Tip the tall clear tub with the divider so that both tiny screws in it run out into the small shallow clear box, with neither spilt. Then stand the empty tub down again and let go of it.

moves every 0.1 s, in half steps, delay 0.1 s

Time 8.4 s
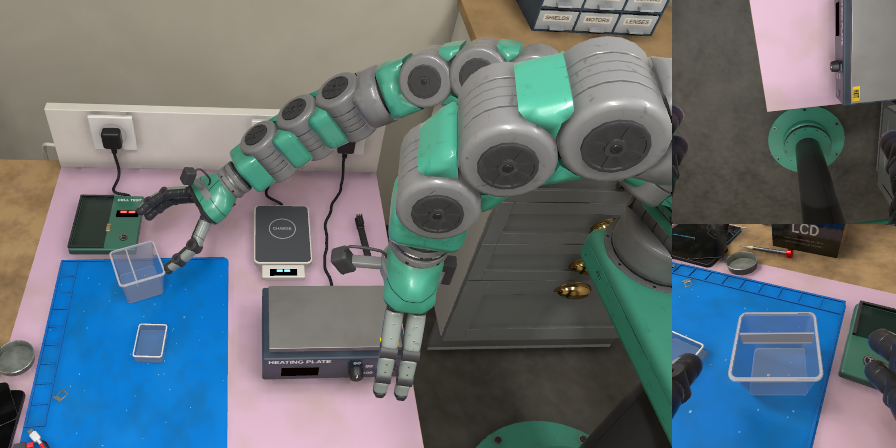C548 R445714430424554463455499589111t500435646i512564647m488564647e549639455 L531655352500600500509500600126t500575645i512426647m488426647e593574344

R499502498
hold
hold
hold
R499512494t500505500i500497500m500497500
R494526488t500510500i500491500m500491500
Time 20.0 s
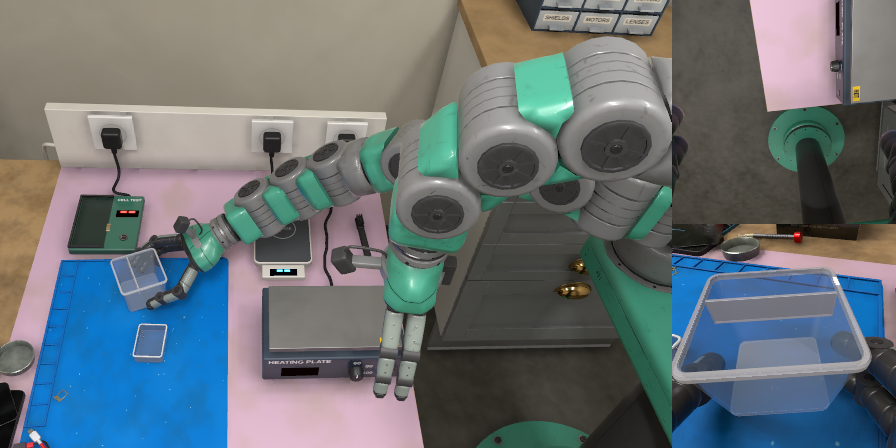C548 R439733421419545461457500590070t500451645i512539647m488538646e546665440 L531655352500600500509500600126t500575645i512426647m488426647e593574344

R503498501t500487500i500518500m500519500
R512488505t500487501i500517500m500519500e507478517
R523472510t500492500
R534448514
R539428514t500500499
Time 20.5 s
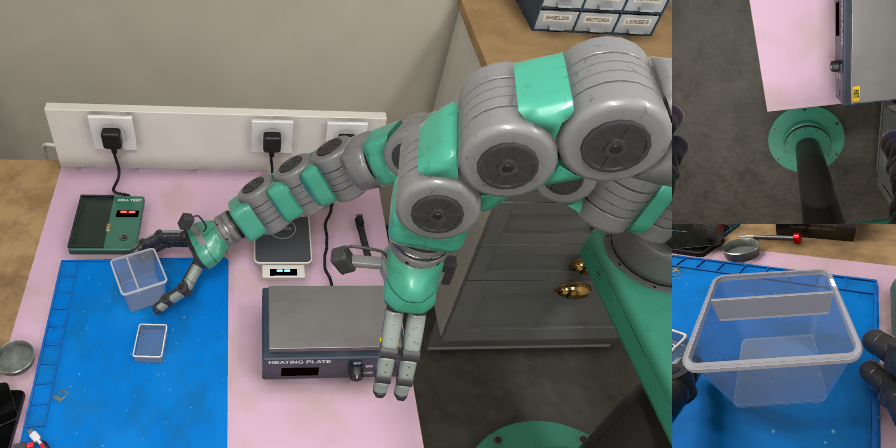C548 R442731422419545461457500590109t500435646i512561647m488561647e548661443 L531655352500600500509500600126t500575645i512426647m488426647e593574344

R539420509502488495500t500501500
R532420497504476491500t500501500e507408564
R526426489508470489500e494414548
R520438478508470489500 L500500500
R516454474506474490500
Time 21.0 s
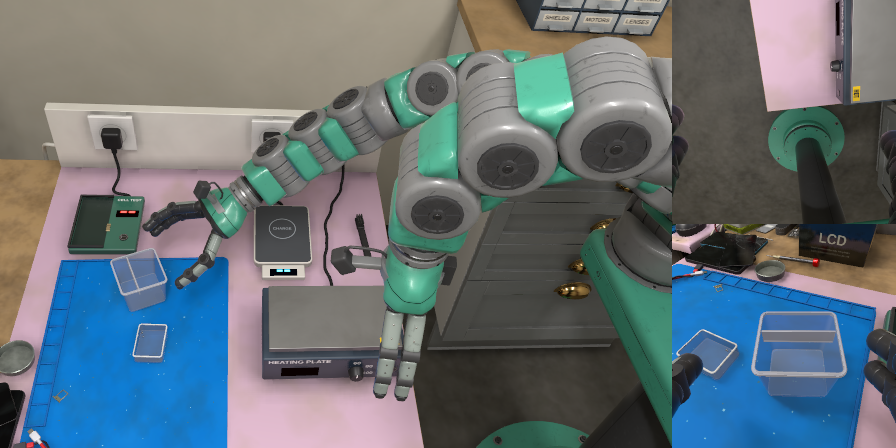C548 R451713422426549454446499584110t500436645i512563647m488563647e553641455 L532655352500600500509500600126t500575645i512426647m488426647e593574344

R513470473504480491500
R508484480502486495500
hold
hold
hold
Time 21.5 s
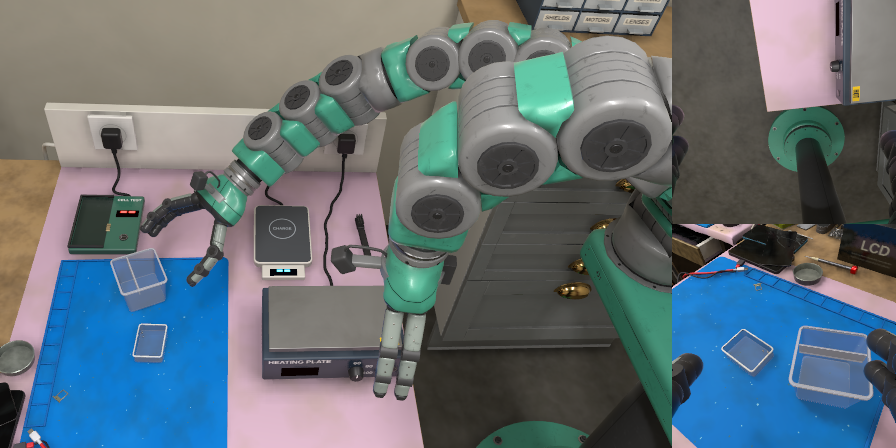C548 R454706417436555445435500576110t500436645i512563647m488563647e550632456 L531655352500600500509500600126t500575645i512426647m488426647e593574344

hold
hold
hold
R500500500
hold
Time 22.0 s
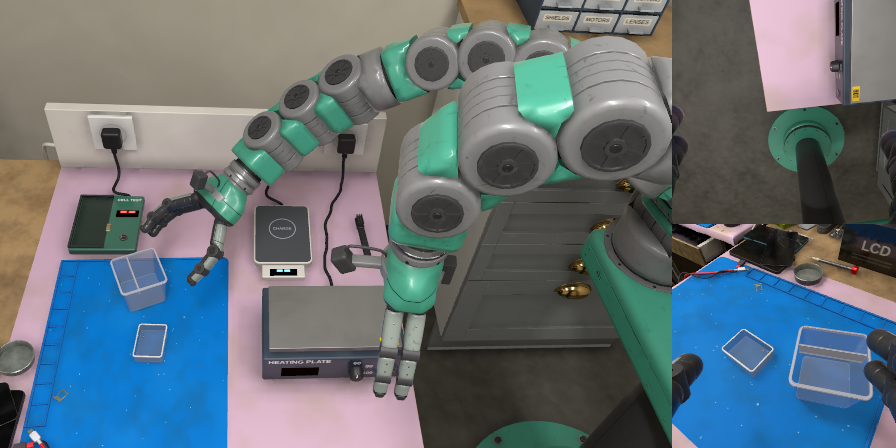C548 R454706417437554445434500575110t500436645i512563647m488563647e550632456 L531655352500600500509500600126t500575645i512426647m488426647e593574344

hold
hold
hold
hold
hold
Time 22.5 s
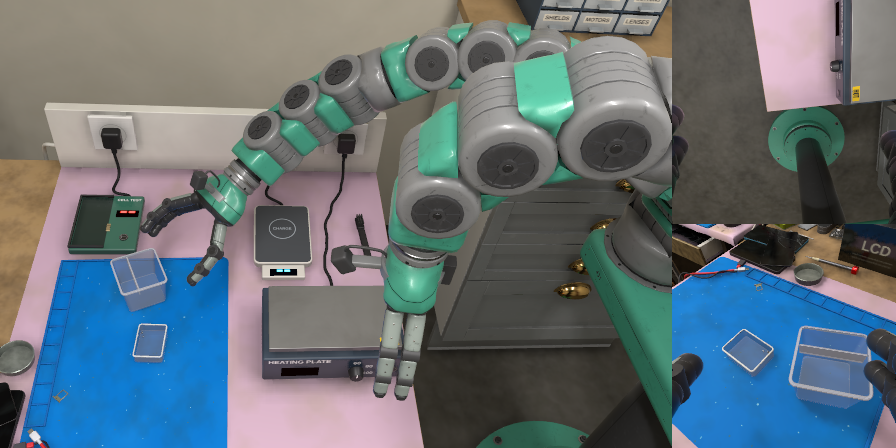C548 R454706417437554445434500575110t500436645i512563647m488563647e550632456 L531655352500600500509500600126t500575645i512426647m488426647e593574344

done
